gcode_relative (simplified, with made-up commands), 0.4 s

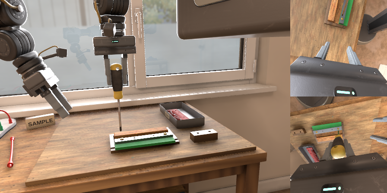R 503 76 961, 2 0 -100, 30 95 1, 33. L 553 216 890, -17 -45 -88, -94 35 0, 56. Camera -41 326 1048, 82 -52 -23, -54 -84 -5

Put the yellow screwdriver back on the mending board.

T1 G91 G1 X18.9 Y-15.6 Z-0.5 A2.3 B-4.8 C12.7 S1.1
